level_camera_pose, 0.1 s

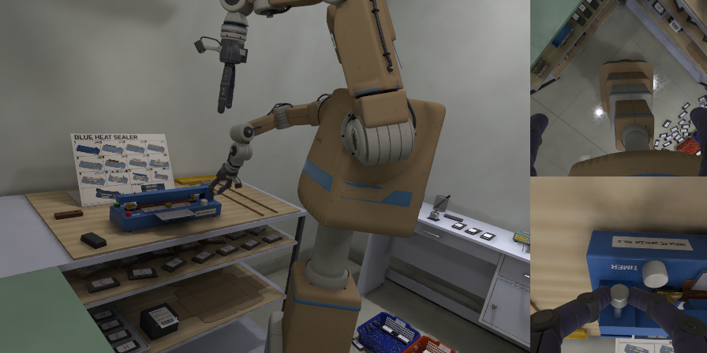R -133 477 1446, -35 86 36, -72 0 -69, 11, tips 0 -13 145, 0 14 146. L -85 74 895, 0 100 0, 2 0 100, 126, tips 0 75 146, 0 -74 147. Base. Camera 600, 4 25 97, 99 -15 0
R467619611465586536428500431011t500500500i500500500 L479518474500600500502500600126t500500500i500500500 B500500500

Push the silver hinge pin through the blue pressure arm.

R467619612465586537428500431000t500524488i500463477
